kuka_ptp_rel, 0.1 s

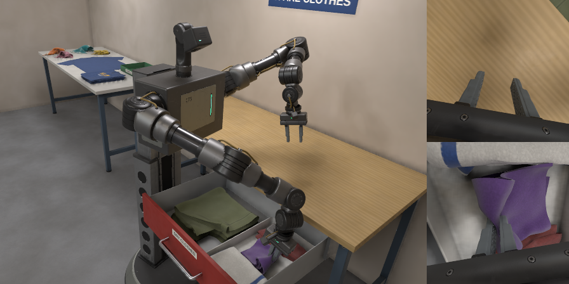R joints 78 -8 -129 40 -59 30 64, 567 -67 54, -20 5 -98, -97 12 20, 8. L joints 130 50 -125 137 -69 3 99, 424 324 358, 20 0 -98, -94 -27 -20, 45. Torso joints 727. Base. Camera 917 -947 968, -54 72 -44, 79 61 4

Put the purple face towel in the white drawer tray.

R: PTP_REL {A1 -0.22, A2 0.14, A3 0.17, A4 0.01, A5 0.51, A6 -1.25, A7 0.32}
R: GRIP(4.9)
L: PTP_REL {A1 -0.03, A2 -0.04, A3 0.00, A4 -0.05, A5 0.01, A6 0.01, A7 -0.01}
